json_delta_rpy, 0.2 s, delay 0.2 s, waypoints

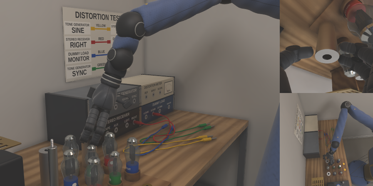R 711 61 97, 20 33 -92, -82 58 2, 51, tips 0 -37 160, 15 36 163, -15 36 163. Base. Camera -6 528 403, 71 -68 -19, -69 -72 0

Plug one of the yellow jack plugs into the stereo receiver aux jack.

{"arm": {"position": {"x": 1.3, "y": -7.1, "z": 39.7}, "rotation": {"roll": -2.4, "pitch": 1.5, "yaw": 0.0}, "thumb": {"thumb_x": 0.0, "thumb_y": -0.3, "thumb_z": 1.1}, "index": {"index_x": 0.0, "index_y": -0.1, "index_z": -0.4}, "middle": {"middle_x": 0.0, "middle_y": 0.4, "middle_z": 0.1}}, "base": {"forward": 0.3, "left": 0.1, "turn_left": 0.0}}
